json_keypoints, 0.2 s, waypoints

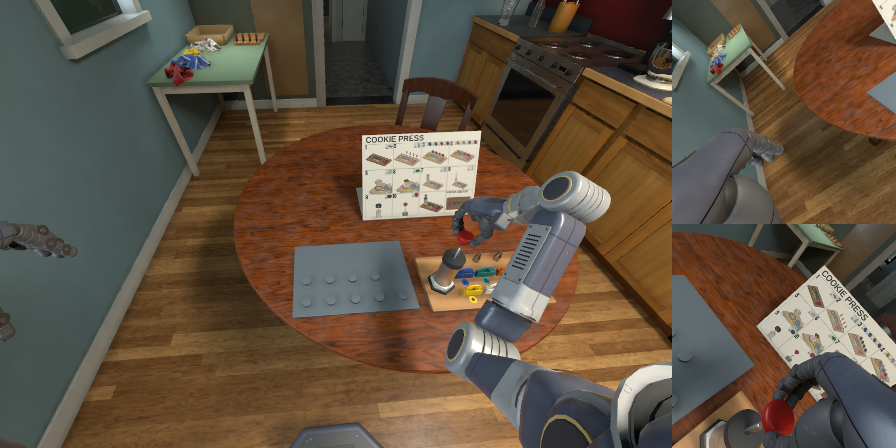R 504 -352 987, 1 0 -100, 94 34 1, 28, tips 15 25 124, 24 68 125, 7 68 125, -10 43 55, -22 42 51. L 322 369 1163, 0 0 -100, -100 0 0, 96, tips 15 12 123, 21 -106 124, 4 -106 125, -13 -107 122, -28 -104 102. Base. Camera 112 -6 1473, 68 -6 -73, -8 -100 0
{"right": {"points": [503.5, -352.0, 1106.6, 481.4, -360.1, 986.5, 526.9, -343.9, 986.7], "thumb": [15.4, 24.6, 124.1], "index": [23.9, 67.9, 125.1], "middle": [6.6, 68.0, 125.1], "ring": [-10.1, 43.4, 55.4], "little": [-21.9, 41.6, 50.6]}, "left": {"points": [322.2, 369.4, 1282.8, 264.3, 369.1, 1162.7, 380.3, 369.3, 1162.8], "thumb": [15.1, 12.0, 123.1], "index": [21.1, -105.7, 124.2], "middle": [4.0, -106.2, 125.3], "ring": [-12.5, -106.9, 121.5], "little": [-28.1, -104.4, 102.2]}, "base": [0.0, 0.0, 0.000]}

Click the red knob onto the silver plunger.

{"right": {"points": [502.4, -353.4, 1096.2, 487.2, -359.0, 976.1, 518.8, -347.7, 976.3], "thumb": [18.4, 55.0, 113.7], "index": [21.6, 51.8, 120.3], "middle": [5.9, 52.7, 119.3], "ring": [-10.3, 43.7, 55.2], "little": [-21.3, 41.2, 51.5]}, "left": {"points": [322.6, 369.1, 1282.8, 264.4, 369.0, 1162.9, 380.4, 369.0, 1162.7]}, "base": [-0.4, 0.5, 0.000]}
